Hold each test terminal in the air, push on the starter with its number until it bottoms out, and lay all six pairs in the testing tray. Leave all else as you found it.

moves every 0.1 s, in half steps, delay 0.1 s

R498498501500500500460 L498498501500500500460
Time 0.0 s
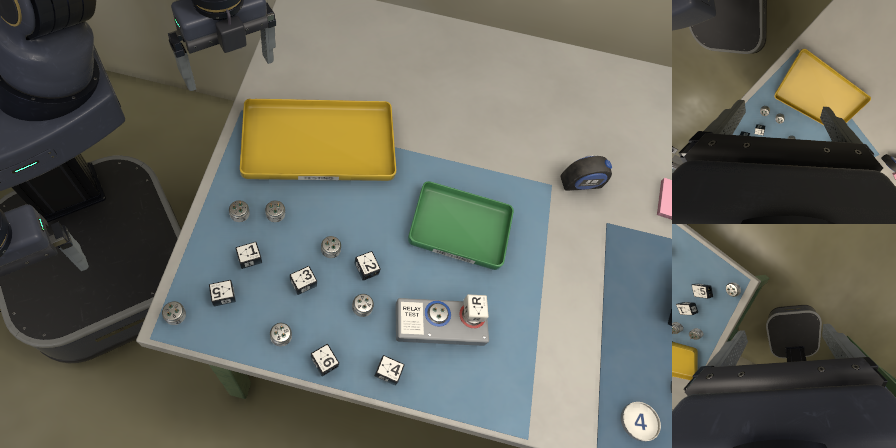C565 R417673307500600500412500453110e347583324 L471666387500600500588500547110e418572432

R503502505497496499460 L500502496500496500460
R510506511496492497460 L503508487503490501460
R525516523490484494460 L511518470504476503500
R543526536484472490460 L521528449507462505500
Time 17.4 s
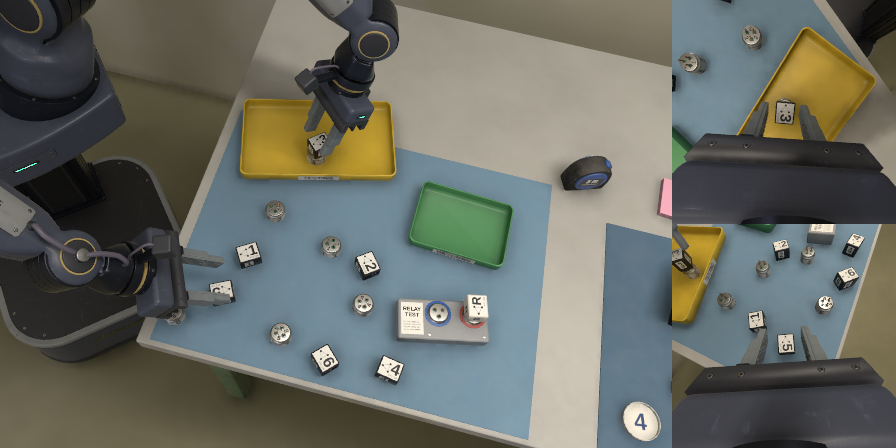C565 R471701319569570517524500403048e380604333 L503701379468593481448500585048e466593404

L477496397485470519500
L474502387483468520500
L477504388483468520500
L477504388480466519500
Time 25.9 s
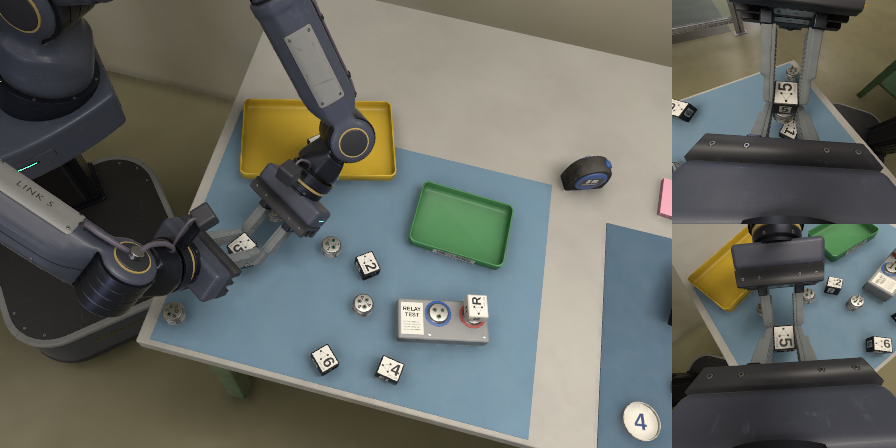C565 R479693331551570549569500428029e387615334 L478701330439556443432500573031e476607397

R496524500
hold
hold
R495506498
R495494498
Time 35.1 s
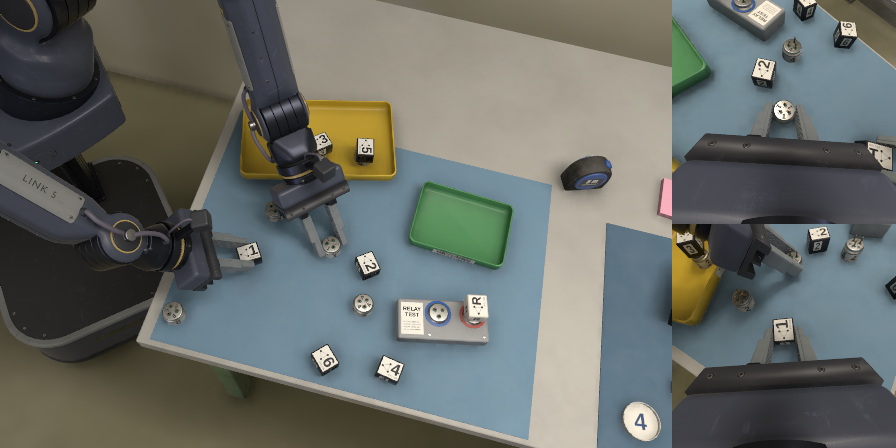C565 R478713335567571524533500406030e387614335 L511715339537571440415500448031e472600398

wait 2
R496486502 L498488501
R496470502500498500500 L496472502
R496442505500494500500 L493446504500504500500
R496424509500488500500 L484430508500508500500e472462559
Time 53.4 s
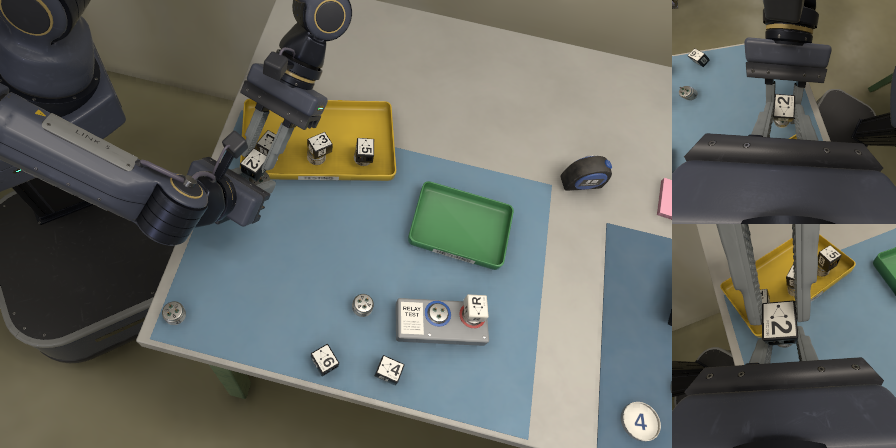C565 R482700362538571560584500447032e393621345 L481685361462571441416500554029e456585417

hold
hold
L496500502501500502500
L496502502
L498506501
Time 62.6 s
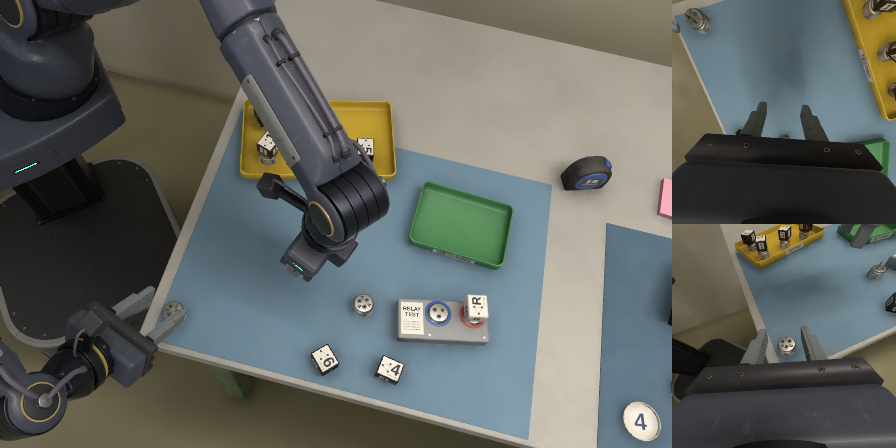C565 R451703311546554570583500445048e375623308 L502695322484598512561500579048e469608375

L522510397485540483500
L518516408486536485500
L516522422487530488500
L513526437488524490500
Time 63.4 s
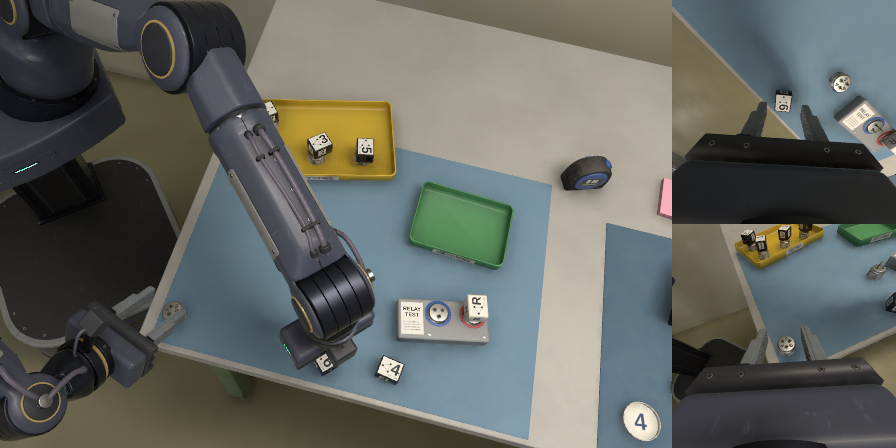C565 R451703311546554570583500445048e375623309 L508702295500600500585500552048e468623359

hold
hold
R498508501 L499510498
R500520500 L500522496500502500500
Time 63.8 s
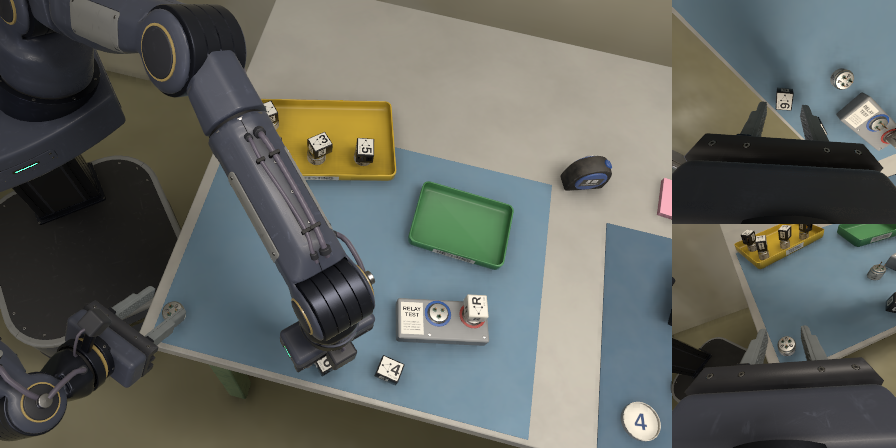C565 R451704311546554570583500445048e376623308 L509703294500600500585500552048e468624359

R500534500 L498534496
R498538501 L499538498499502498500
R498536501 L497536499
R498528501 L498528501
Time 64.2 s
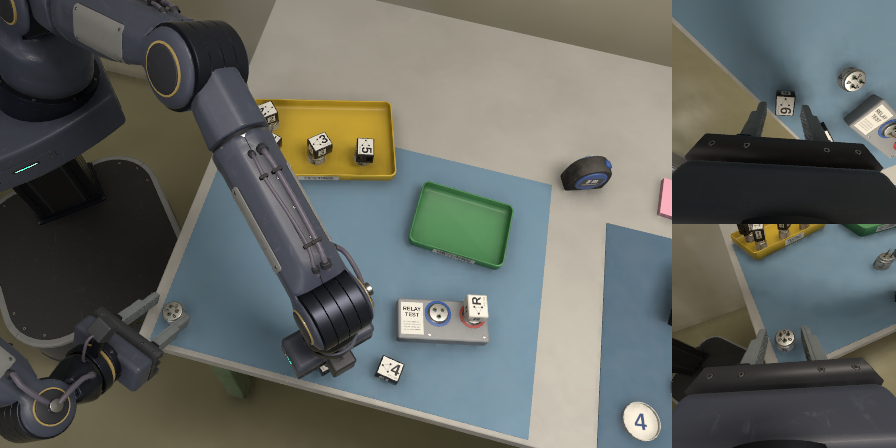C565 R452711311546554570583500445048e377629307 L509711293500600500586500551048e468628357

R496520502 L498518501
R498510501 L496510502
hold
hold
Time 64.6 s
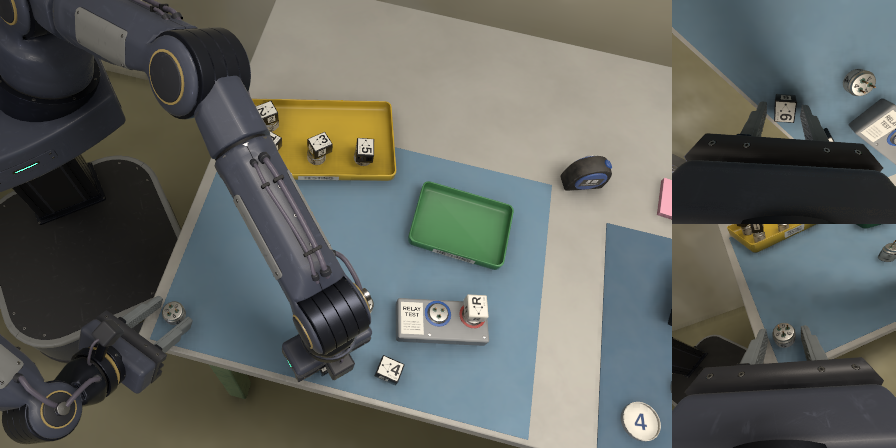C565 R452714311546554570583500445048e378631307 L509714293500600500586500551048e469630357

hold
R496498502500500500460 L498498501500500500460
R496498502500500500460 L498498501500500500460
R498498501500500500460 L496498502500500500460
hold
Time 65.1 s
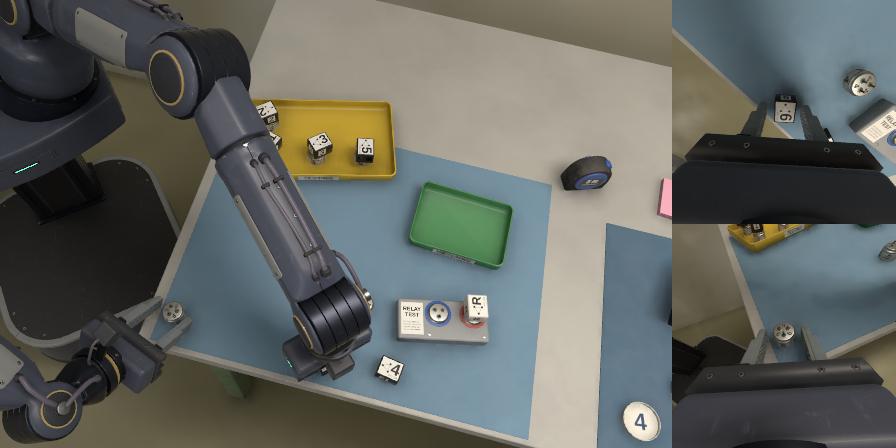C565 R452714311546554570583500445039e378631307 L509714293500600500586500551048e469630357

R496498502500500500468 L498496501500500500460
L498498501500500500470
hold
hold
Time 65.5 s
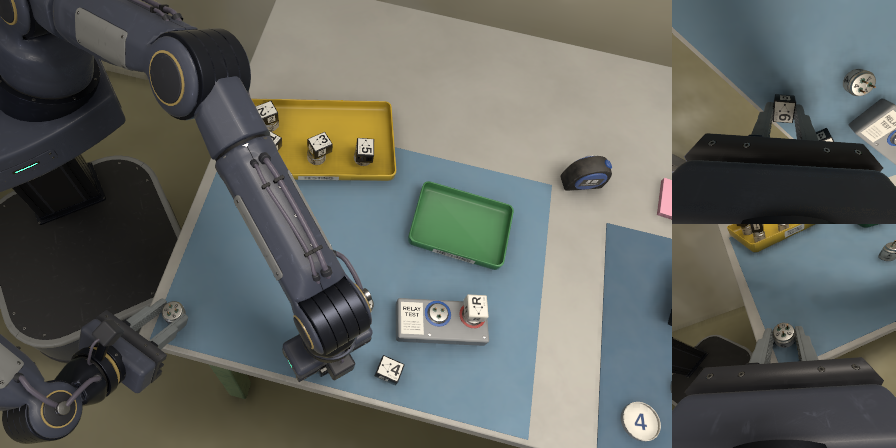C565 R452714311546554570583500445032e378631307 L509714293500600500586500551029e469630357

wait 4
R497488499 L496486502
R498472501 L496470502
R503448505500504500500 L495442507500496500500
R512430514500510500500 L492426520500490500500
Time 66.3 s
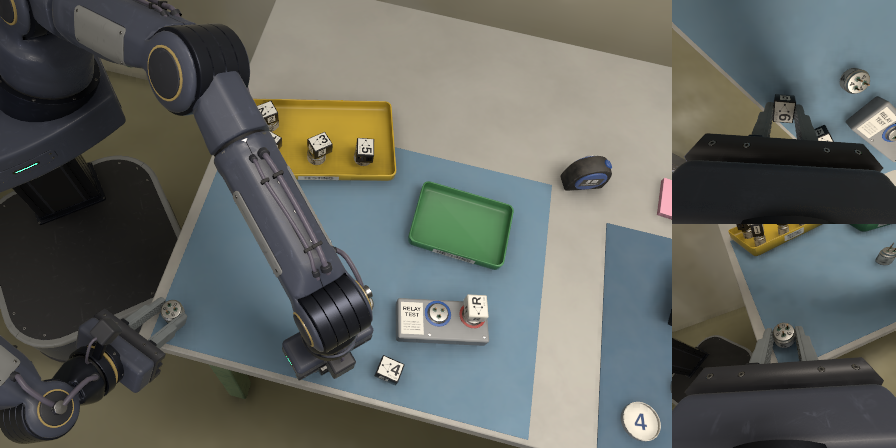C565 R452709311547554570583501444032e377627308 L509708294500600500586500552029e468627358

R534436532499526498500e489434523 L489424548500476500500e504430547
R555458551499540498500e491436531 L484440575500462500500
R568478562500548500500 L482456592500452500500
R570490563500552500500 L479470596501448502500
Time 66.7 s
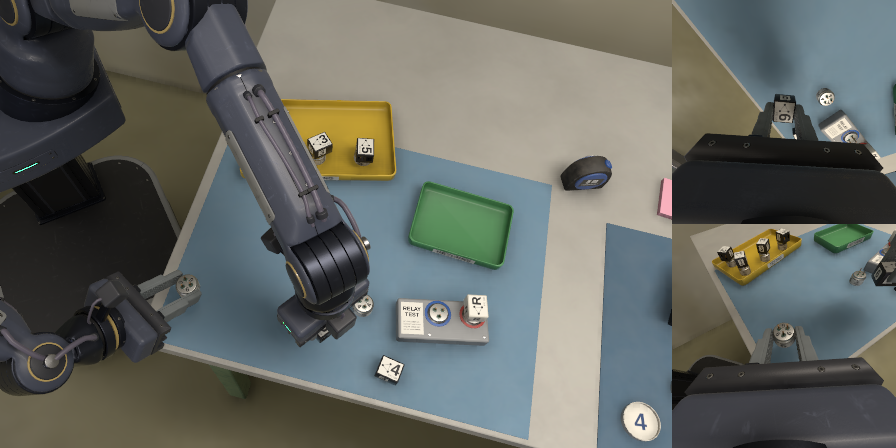C565 R462700320563554556566500425032e375613315 L506695307501600499571500571029e468609371

R570496563500554500500 L480474598501446502500
R566496559499552498500 L481476595500448500500
R555498551499546498500 L482476583500454500500
R548500545500540500500 L482480574501458502500
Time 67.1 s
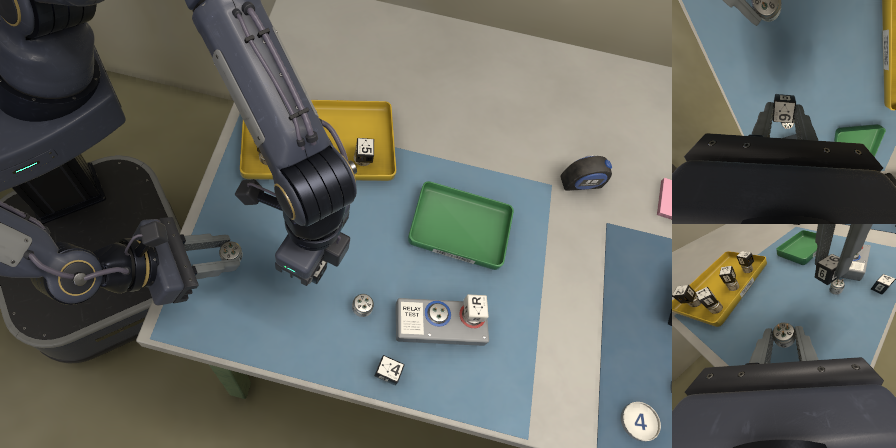C565 R476699333579554530535500406032e378609322 L502691326500600499540500592029e463595385

R541500540501536502500e535496565 L484482566501464502500
R541500542500534500500 L484484566500464500500
R539498536497532499500 L486484561500468500500
R533496530497528499500 L486488552500472500500
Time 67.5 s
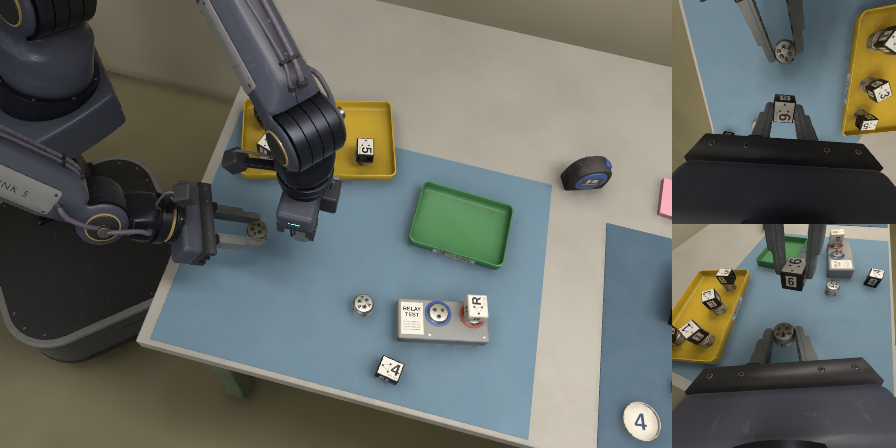C565 R485700341583555510512501401032e385608340 L499688340500600499515501599029e458588393

R527494522499522498500 L483494538500480500500
R521496519499518498500 L481500528500486500500
R515496512499514498500 L481504516
R508496512500508500500 L486506507
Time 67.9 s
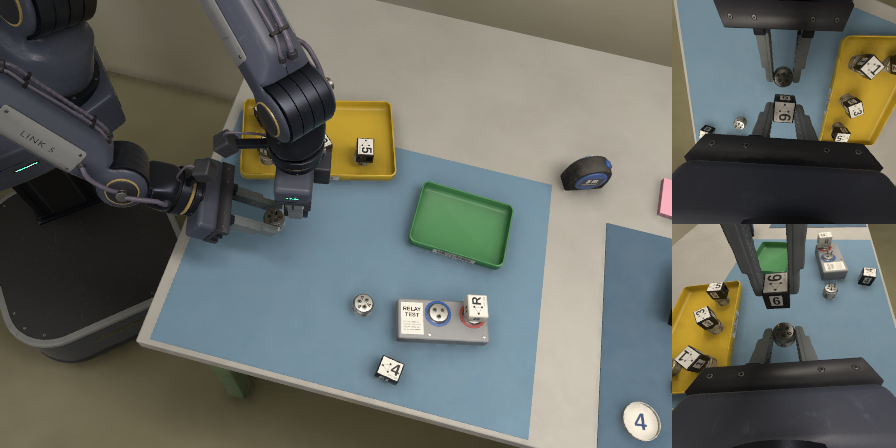C565 R489700345584555499499500400032e389609356 L496688346500600499504501600029e456585397

R503496505500504500500 L492504502502500499500
hold
hold
hold
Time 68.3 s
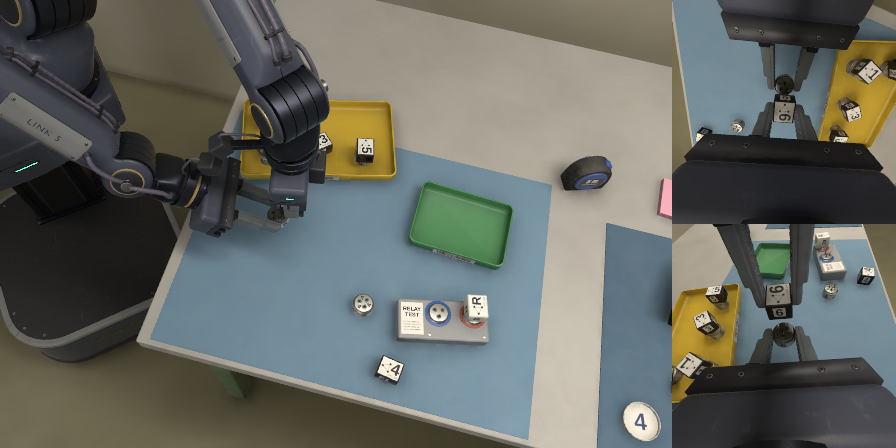C565 R490700346584555497497500400032e389609358 L495689346500600500504500600029e455585397

R498498501
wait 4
L488498499500498500500
L480498501
L476498501
L478498500
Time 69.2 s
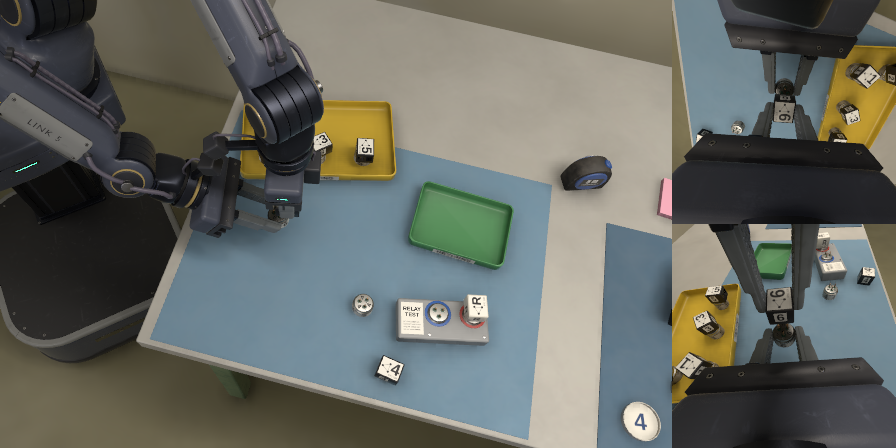C565 R490700346584555497497500400032e389609358 L493689346500600500503500600029e454584397

L484502499501498502500
L491504500
hold
hold
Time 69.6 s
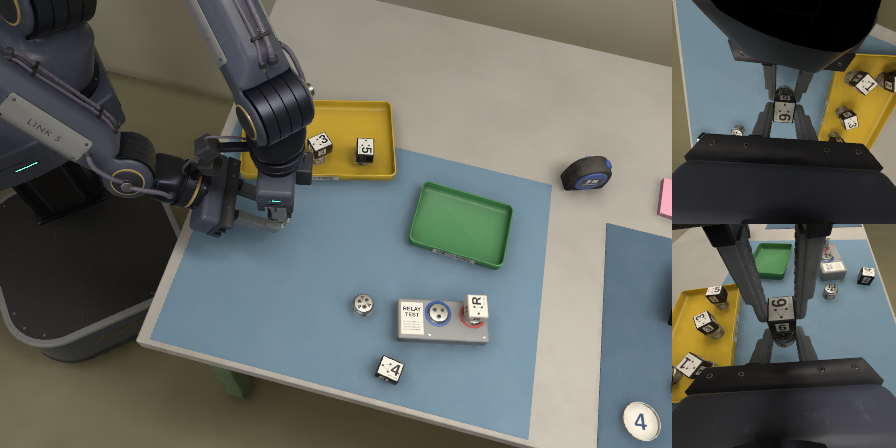C565 R490700346584555497497500400032e389609358 L491689345499600500502500600029e454584397

hold
L498500501497502499500
hold
L499502503
L498502501
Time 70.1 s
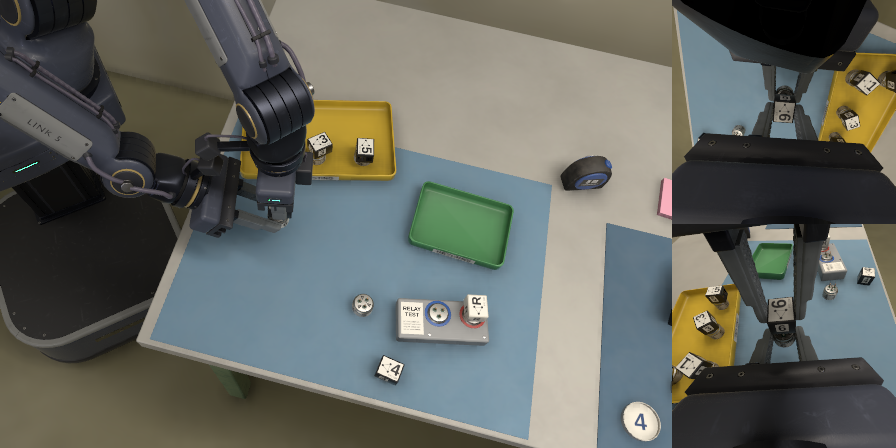C565 R490700346584555497497500400032e389609358 L491690346500600499503501600029e454584397

L498506501
L498506501
L496506502
L496504502
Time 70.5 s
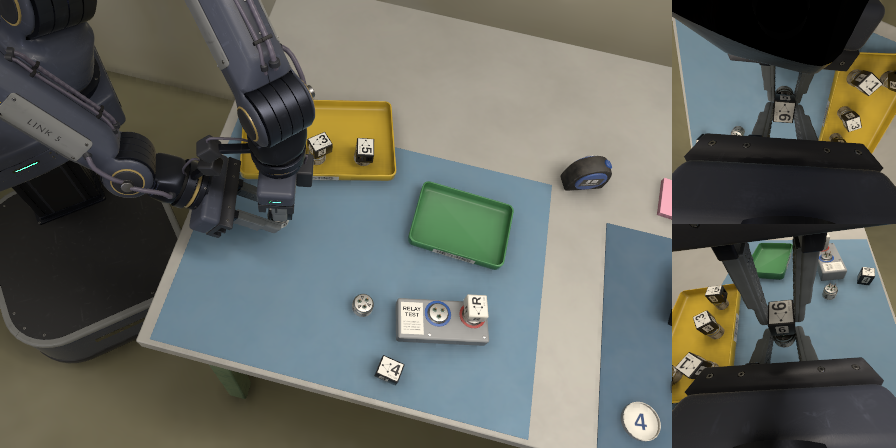C565 R490700346584555497497500400032e389609358 L491691346500600499503501600029e455584396

hold
hold
hold
L498504501
L498510501
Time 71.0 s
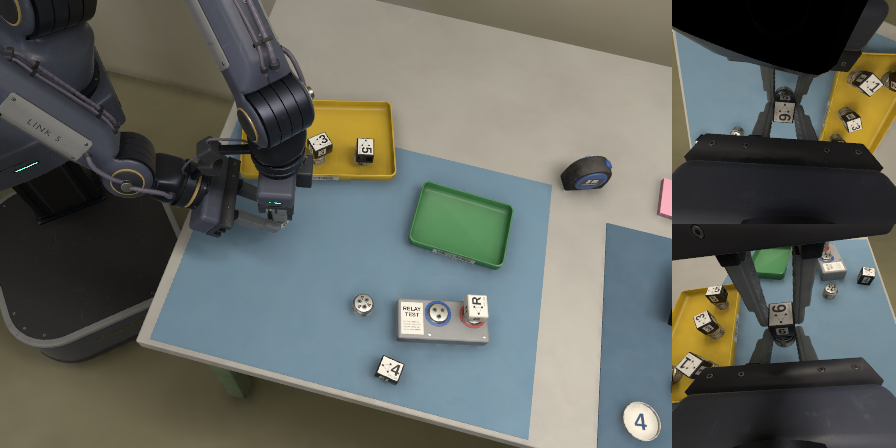C565 R490699346584555497497500400032e389609358 L491692346500600499503501600029e455585396

L498516501
L498518501
L498520501
L498520501
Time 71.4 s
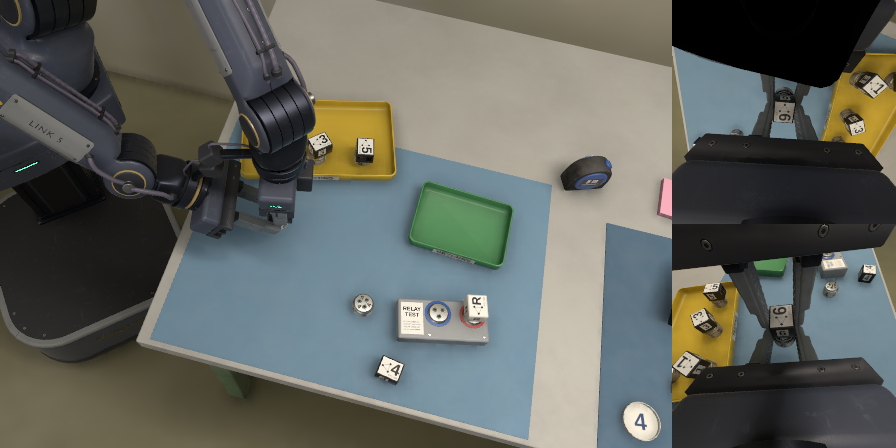C565 R490701346583556497497500400032e390610358 L491695345499600499503501600029e456586395

L498520501
L499518503
L499516503
R499478503501500493500
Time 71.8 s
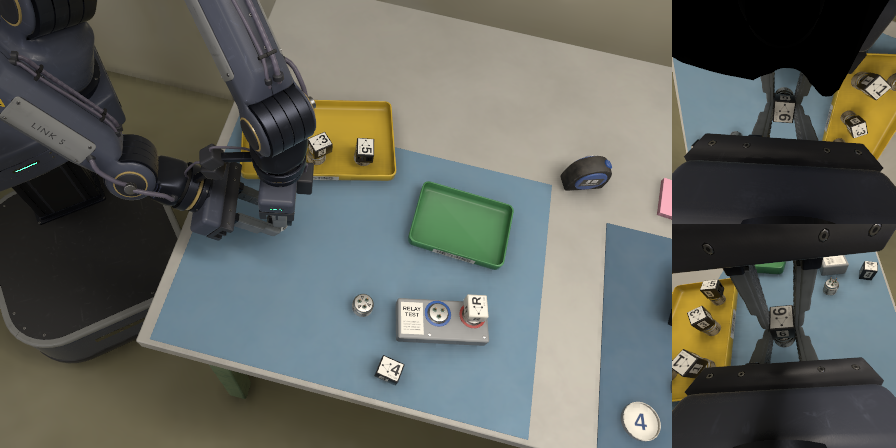C565 R490702346582557497497500400032e390611358 L491696345498600499503501600029e457586395

hold
hold
L499498503
L499486503
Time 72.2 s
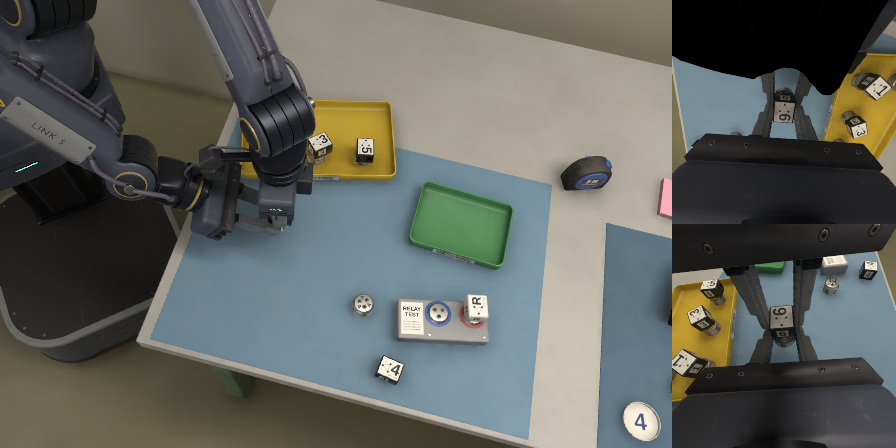C565 R490702346583556497497500400032e390610358 L491695345499600499503501600029e457586395

L498484501
L496486502
L498490501
L496490500
